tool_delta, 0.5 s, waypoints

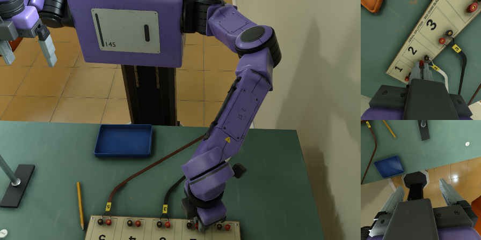R -357 452 612, 0 100 0, -99 0 10, 94. L 45 685 313, 0 100 0, -42 0 91, 11. Base. Camera 722, -1 74 67, 100 1 0

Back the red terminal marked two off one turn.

R500500500 L502506500500500433489
